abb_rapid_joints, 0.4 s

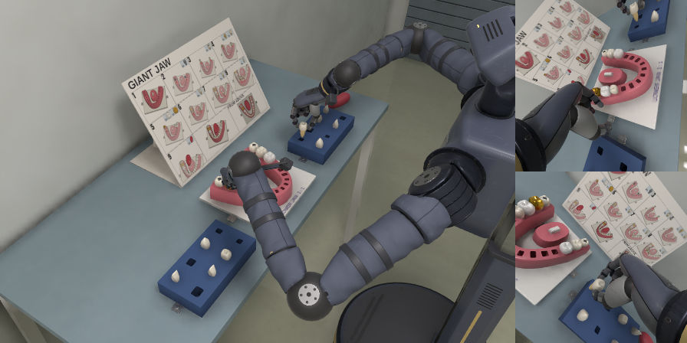R joints 89 38 -91 114 55 -72 67, 536 -75 130, 0 0 -100, 97 25 0, 10, tips 15 30 124, 16 65 125, 7 45 63, -10 41 57, -22 42 52. L joints 41 55 -29 107 76 -76 -11, 527 265 116, 0 0 -100, -71 71 0, 21, tips 15 -22 125, 15 -72 126, 6 -43 74, -10 -41 65, -21 -40 59. Torso joints 656. Base. Camera 14 994 1020, 40 -62 -68, -84 -55 1
T_ROB_R: MoveAbsJ [88.9,37.7,-91.0,113.5,54.7,-72.3,66.9], vmax, fine, tool0;
T_ROB_R: g_MoveTo 9.6;
T_ROB_R: Set_thumb [15.1,30.3,124.0];
T_ROB_R: Set_index [16.2,65.2,124.9];
T_ROB_R: Set_middle [6.9,44.5,62.8];
T_ROB_R: Set_ring [-9.9,41.2,56.7];
T_ROB_R: Set_little [-21.8,41.7,51.6];
T_ROB_L: MoveAbsJ [41.1,55.2,-29.5,106.7,76.1,-76.2,-11.2], vmax, fine, tool0;
T_ROB_L: g_MoveTo 21.2;
T_ROB_L: Set_thumb [15.1,-21.6,124.5];
T_ROB_L: Set_index [15.4,-72.1,125.8];
T_ROB_L: Set_middle [6.0,-43.5,74.1];
T_ROB_L: Set_ring [-9.8,-41.2,65.1];
T_ROB_L: Set_little [-21.2,-39.7,59.0];
Set_torso [656.4];
Set_base [0.0,0.0,0.0];

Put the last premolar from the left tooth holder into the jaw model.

T_ROB_R: MoveAbsJ [87.4,31.8,-90.2,105.5,65.7,-58.3,37.8], vmax, fine, tool0;
T_ROB_R: g_MoveTo 0.0;
T_ROB_R: Set_thumb [17.0,46.1,118.4];
T_ROB_R: Set_index [18.1,49.7,120.0];
T_ROB_R: Set_middle [6.9,45.2,62.1];
T_ROB_R: Set_ring [-10.3,43.6,55.4];
T_ROB_R: Set_little [-21.4,41.7,51.4];
T_ROB_L: MoveAbsJ [23.7,72.8,-19.7,115.0,68.1,-65.3,15.9], vmax, fine, tool0;
T_ROB_L: g_MoveTo 21.1;
T_ROB_L: Set_thumb [15.2,-21.2,124.6];
T_ROB_L: Set_index [15.3,-71.7,125.8];
T_ROB_L: Set_middle [6.0,-43.6,74.4];
T_ROB_L: Set_ring [-9.8,-40.5,65.3];
T_ROB_L: Set_little [-20.9,-39.0,59.5];
